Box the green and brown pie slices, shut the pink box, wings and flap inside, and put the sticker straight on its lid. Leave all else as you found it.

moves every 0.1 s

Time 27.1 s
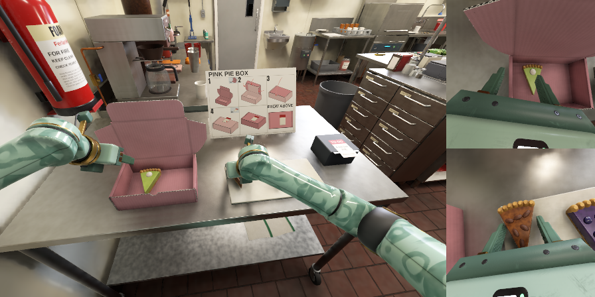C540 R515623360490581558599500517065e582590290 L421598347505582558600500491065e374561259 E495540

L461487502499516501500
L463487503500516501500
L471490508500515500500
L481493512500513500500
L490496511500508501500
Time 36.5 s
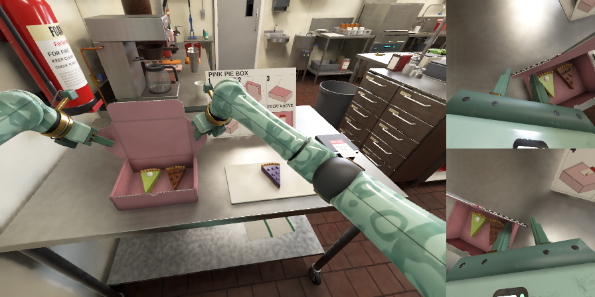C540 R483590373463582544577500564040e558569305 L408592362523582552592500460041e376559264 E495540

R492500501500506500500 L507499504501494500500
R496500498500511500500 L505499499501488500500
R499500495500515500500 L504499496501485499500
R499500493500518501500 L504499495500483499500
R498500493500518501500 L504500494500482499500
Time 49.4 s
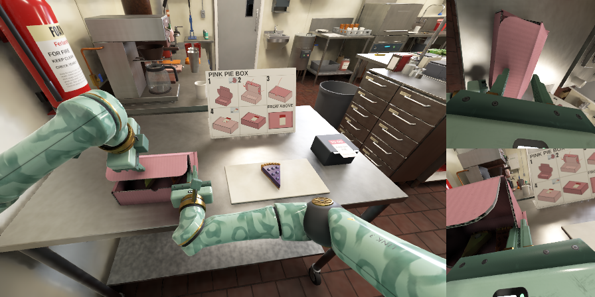C540 R476607351487502599599496513002e554588295 L445589338493589544486455588047e392567279 E495540

L498511510
L498512510
L497512509e506513499
L497512509
L498512508
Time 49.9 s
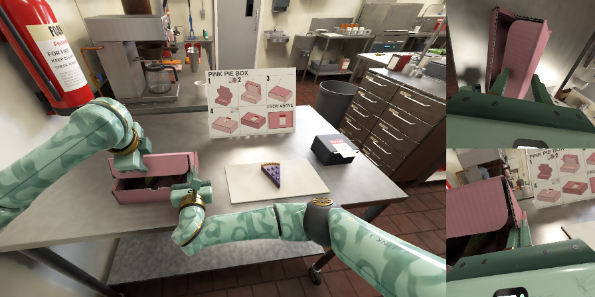C540 R476606351487502599599496513002e554588295 L444595342493589544486455588047e394572279 E495540

L498507506
L499503503
hold
hold
R500500498499498501534 L500500501501500501486
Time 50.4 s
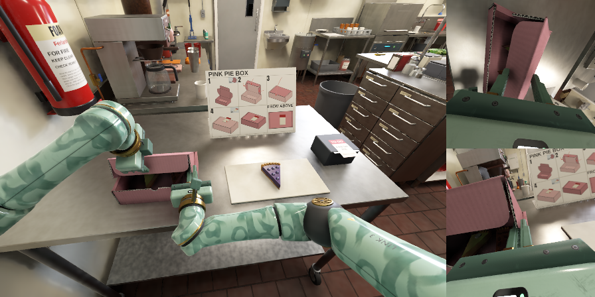C540 R476606351487502599599496513002e554588294 L444596343493589545486455588046e395573278 E495540

hold
L500500501
L500500500500499500497
R500499495
R502498484
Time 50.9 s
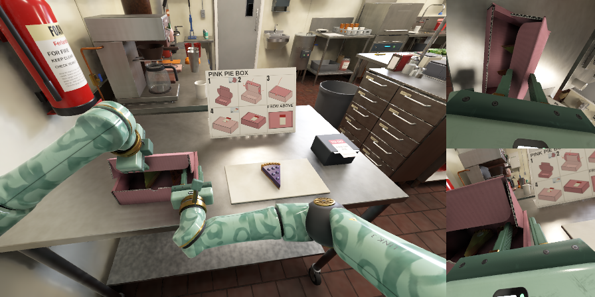C540 R476607349486503599599497514036e555589294 L444596344492589545486454588033e395573279 E495540

R507498473499501501500
R514498466499501502500
R526495473498502506500e524513490 L501501500500501499500
R542493491495505512500e536507493 L503501500500503500500
R552492504494506515500e545502493 L504503499499504500500
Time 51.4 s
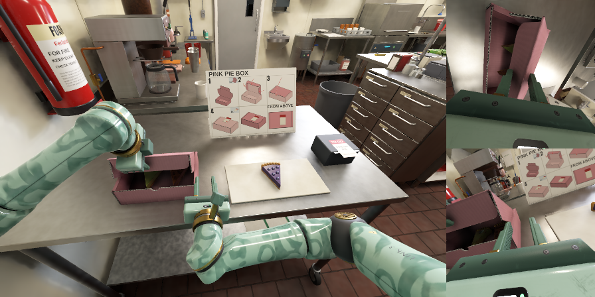C540 R490604337489508599599510510036e566595290 L445596344493589546488454588033e395573279 E495540

R556492507494507516500e548499491 L504506497
R557491507493507516500 L502509494
R556491507493507516500 L502512493
R556492508493507517500 L502513494
R556494508493507517500e548485485 L501514494498500500500
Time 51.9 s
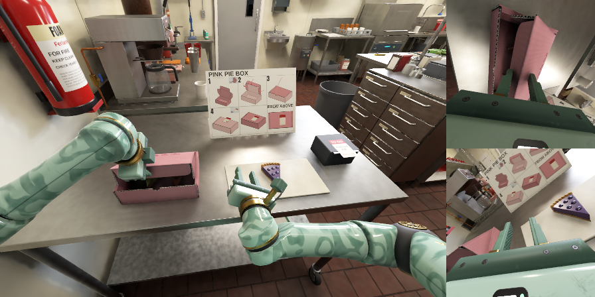C540 R520600341496520598591540495036e592593283 L445601341494589545489454588033e394576276 E495540

R555495508494506516500e548480485 L501514495496500499500
R555496508494506516500e547477482 L501512496493500499500
R555498508493506516500e545473478 L500510497491500499500
R555500509493506516500e543469476 L500508498491500499500
R555500509493506516500e539466474 L500507498492500499500
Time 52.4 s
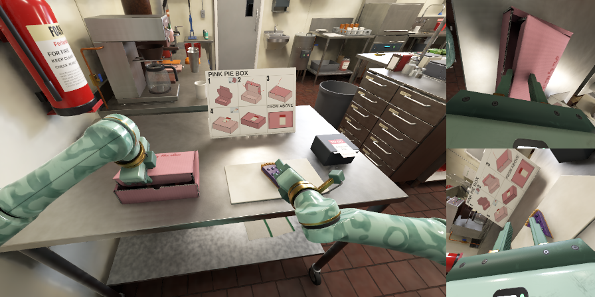C540 R550600345499531595574564480036e617578272 L446606339495594534488465593034e395576277 E495540

R555500509492506515500e536463473 L500505498494500499500
R555500509492506515500e531462472 L500504499496500499500
R554500509493506516500e526463471
R554500508493506516500
R555501508493506516500
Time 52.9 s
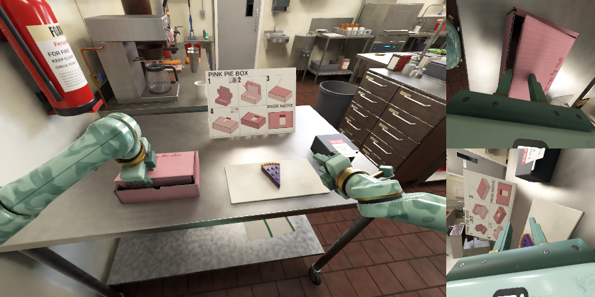C540 R580600350498544590548579462036e633559257 L446607338496595530488469594034e395576278 E495540

R555501509492506516500
R554502509492505516500
R553504510493505516500
R552510512493506516500
R545514513494506515500
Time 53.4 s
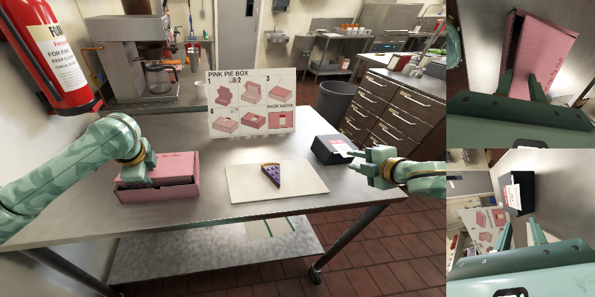C540 R609604356493555583518583447036e638547247 L446607338496595530488469594034e395576277 E495540

R536515511495505512500
R523511508497503508500
R510505504498501504500
hold
hold
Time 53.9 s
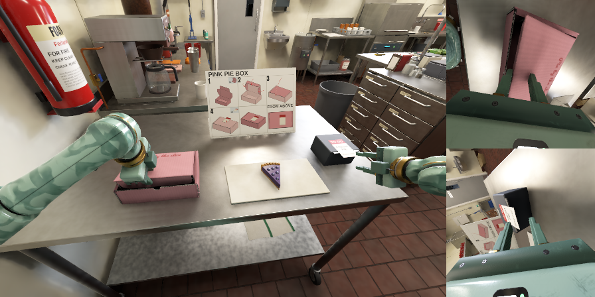C540 R617608358490558581508582443036e637549248 L446607338496595530488469594034e395576277 E495540

hold
hold
R499500500
R498500500
hold
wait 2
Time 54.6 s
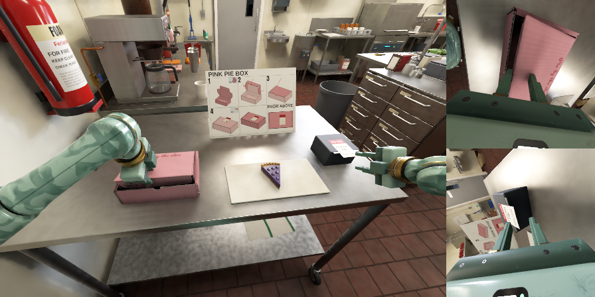C540 R617608358490558581508582443036e637549248 L446607338496595530488469594034e395576277 E495540

R499501505 L502501501499500500540
R498502510 L503501502
R498503513 L503503501
R498502513 L501503499
R498502511501500500500 L500505498500499500500
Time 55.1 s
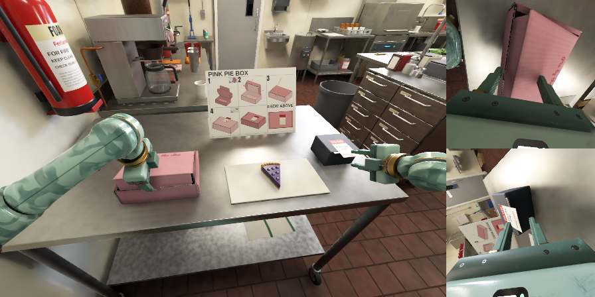C540 R616610363490558581508582443036e636552252 L447608338496595530488470595074e396576278 E495540

R498502511 L500507497
R498502512 L500510497
R498502511 L500512498
R499501507 L500512499
R500500502500500500500 L500512499
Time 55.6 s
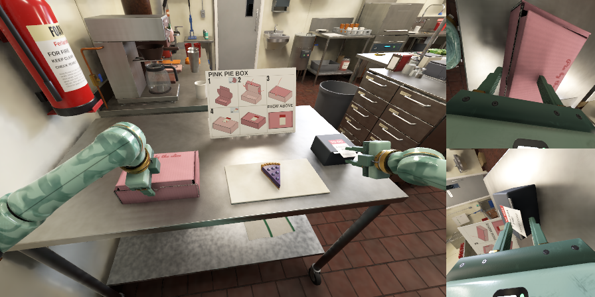C540 R615611369490557581508582443036e634555257 L447613338496595530487470594074e396579276 E495540

L500510499
R500500500 L500508500
L500506500
L500505500
hold
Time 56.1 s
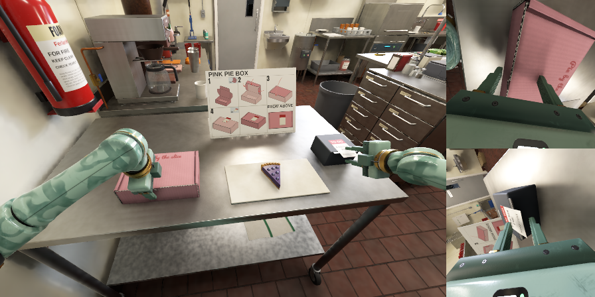C540 R615611369489557581508582443036e634555257 L447616338496595530487470594074e396581275 E495540

L500502500
L500494500
L500484500e500493505
L499472499e498486509
L500467498e497481510
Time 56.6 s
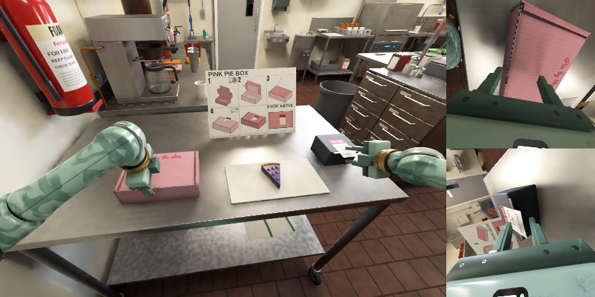C540 R615611369489557581508582443036e634555257 L447610337496595530487470595074e396578277 E495540

L500477499
hold
hold
hold
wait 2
R501499499 L500499499
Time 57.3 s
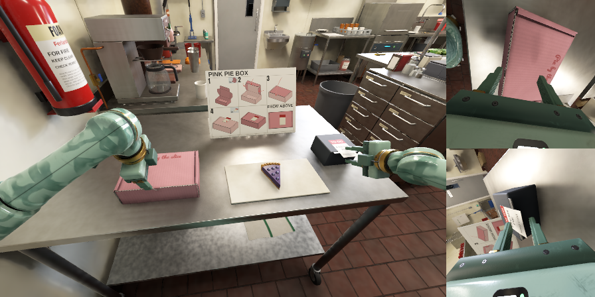C540 R615611369489557581508582443036e634555257 L447604337496595529487470595074e396574279 E495540

hold
hold
hold
R500500499500500500464 L500499500500500500460
L500499500500500500460
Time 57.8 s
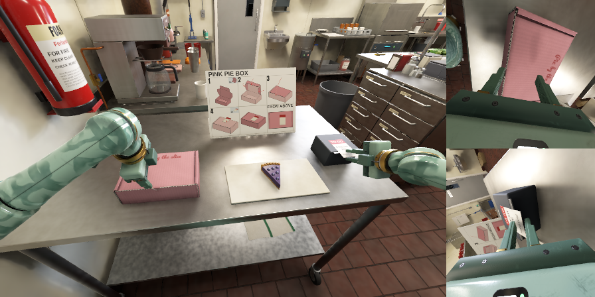C540 R615611369489557581508582443008e634555257 L447604337496595529487470595050e395574279 E495540

L500499499500500500465
R500506500
R500503501 L498500502500503501500
R499498504 L495500504500507503500
R499490508 L491499506500511505500
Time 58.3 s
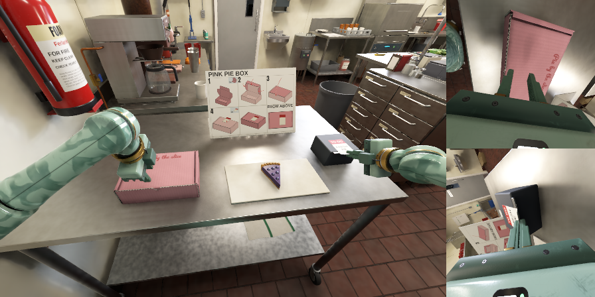C540 R615609369489558581508582443000e634555257 L445604338495595530495470595030e395574279 E495540

R498480513 L488498508501514507500
R498477517 L486499510501516508500
R498478515 L486499510500517508500
R498476512 L486497509501517508500
R498475511 L486497508501516508500
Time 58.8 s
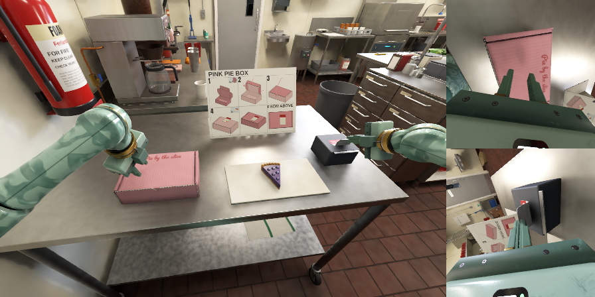C540 R614597377489557581508582443000e633554261 L438603343492594533528470591030e394574277 E495540

R497472510 L485498508501516508500
R496471508 L485498509501517508500e499505496
R484474502 L486497509501517508500
R465485496e499494504 L487498508501517508500
R453495493e497499507 L486498509501517507500
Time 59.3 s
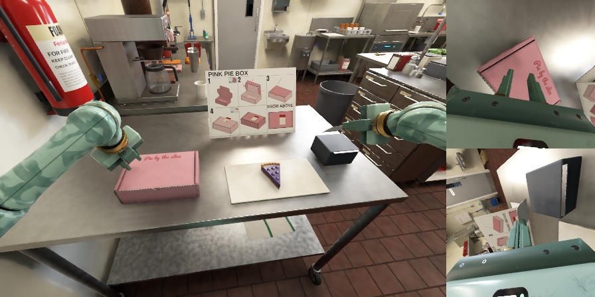C540 R604585379490557581508582443000e632551264 L430602348491592537560475576030e393575276 E495540

R448499492 L486498509501517507500
R447502491 L486498509501516508500
R447501491500500501500 L487498509501516508500
R447501490 L487498509501517508500
R446501490499500500500 L486498508501517508500
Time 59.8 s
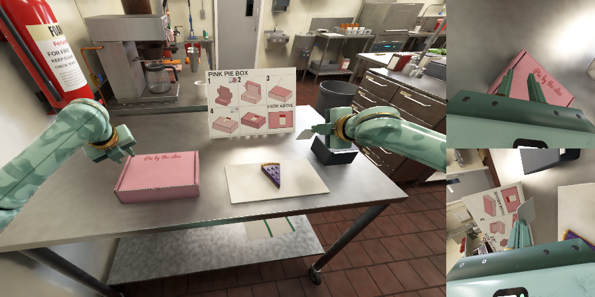C540 R575586374490557582508582444000e627555271 L423602354491591541583484553030e391575274 E495540

R446501491 L486498508501517508500
R447501491 L487498509501517508500
R448501491 L487497509501517508500
R447501491e473509527 L487497509501517508500
R447501491 L487498508501515507500
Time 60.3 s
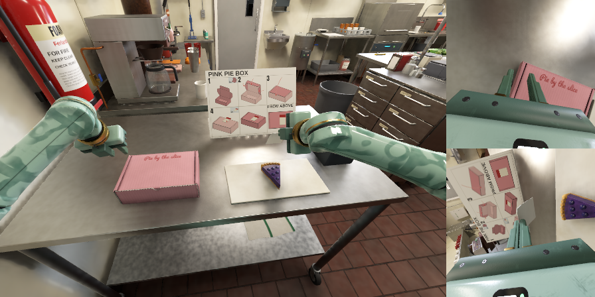C540 R546586369490557582508582444000e615561285 L416601359493589545597496523030e389574273 E495540

R447500491 L489498506501512505500
R447500491 L494498503501508504500
R447501491499500500500 L498499501501504502500
R448501490
R447501490
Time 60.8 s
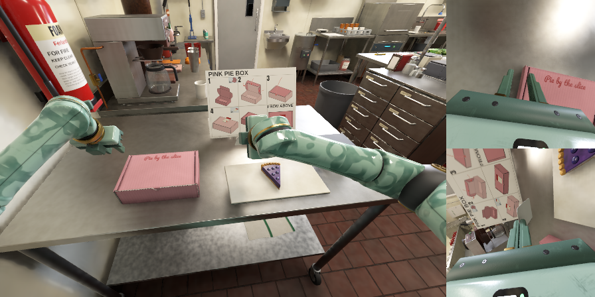C540 R518586365490558581508582443000e594567298 L414601360494588547599500513030e388573272 E495540

R447501490
R447501491500501501500e452503513
R448500491
R448500490500500500500
R447501490
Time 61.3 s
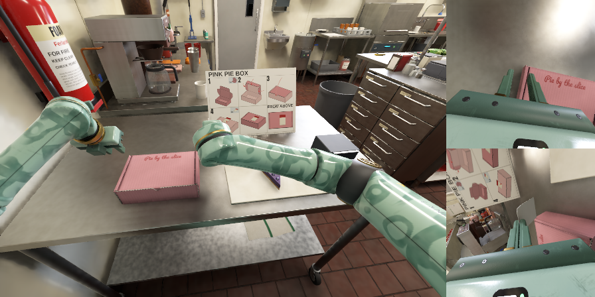C540 R489587360491557581507582443000e568570305 L414601360494588547599500513030e388574272 E495540

R447500491
R447500490
R447500490e450493495
R451500491e453490493
R456500492e458491491
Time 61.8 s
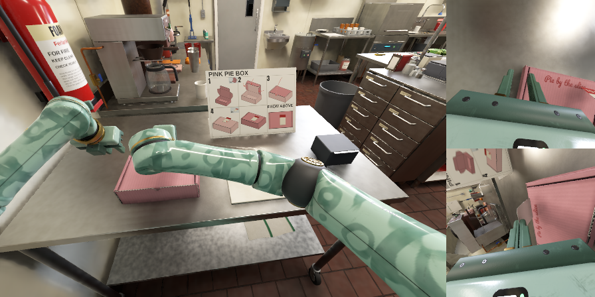C540 R461587356491557582507582443000e540567303 L414601360494588547599500513030e388573272 E495540

R467500493e469493491
R482500496
R494499499
hold
R500500500
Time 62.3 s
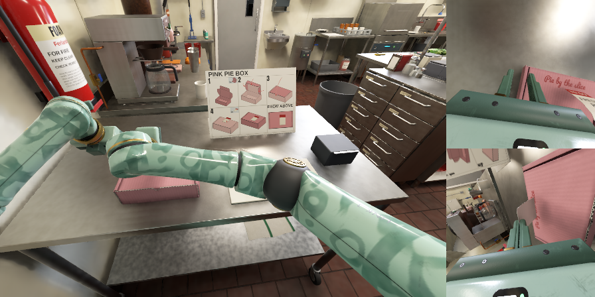C540 R454587354490557582507582444000e531565300 L414601360494588547599500513030e388573272 E495540

hold
hold
R500504500
R500508501499501500500
R500510500
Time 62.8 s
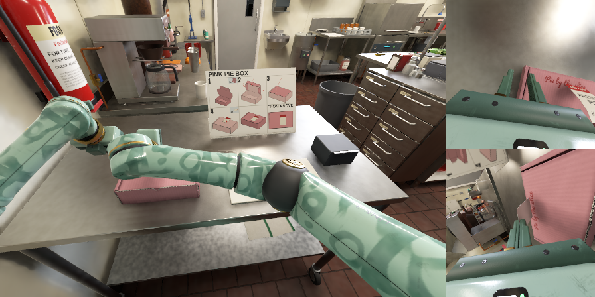C540 R453590355491557581507582443000e530565300 L414601360494588547599500513030e388573272 E495540

R500510498501500500500
R501512493503500501500
R502513489506500501500
R502514487509500501500
R502515487511500501500 L502500500
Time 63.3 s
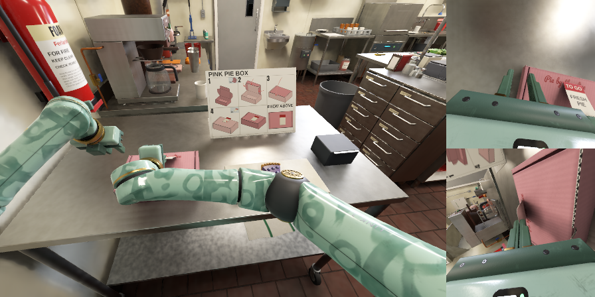C540 R454597350490548587506588452000e532571298 L414601360494588547599500513030e388573272 E495540

R502515489512500501500 L511501501498500500500
R502514491513501501500 L523503503497500499500
R502515492514501502500 L535505504495500499500
R501514492514500502500e499510494 L542506505494500499500
R501508495510500501500 L545506506494500499500
